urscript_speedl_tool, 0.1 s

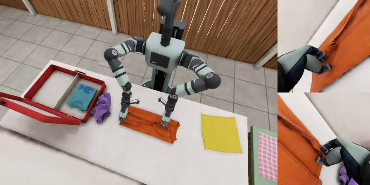R -108 1056 360, -3 99 -15, -32 -15 -94, 23, tips 13 22 104, 18 57 105, 4 57 105, -10 57 102. L 180 1053 336, -4 99 -11, 31 12 94, 23, tips 13 -22 104, 17 -57 105, 3 -57 105, -11 -57 102. Base. Camera 1082, 0 87 48, 100 0 0

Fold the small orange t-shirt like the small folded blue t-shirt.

speedl(in_tool([0.002, -0.049, -0.011, 0.31, 0.00, 0.00]), a=5) # right
rq_move(183) # right
set_thumb([0.000, 0.000, 0.000]) # right
set_index([0.000, 0.000, 0.000]) # right
set_middle([0.000, 0.000, 0.000]) # right
set_ring([0.000, 0.000, 0.000]) # right
speedl(in_tool([-0.008, 0.065, -0.004, -0.36, -0.06, 0.01]), a=5) # left
rq_move(185) # left
set_thumb([0.000, 0.000, 0.000]) # left
set_index([0.000, 0.000, 0.000]) # left
set_middle([0.000, 0.000, 0.000]) # left
set_ring([0.000, 0.000, 0.000]) # left
set_base([0.000, 0.000, 0.00])
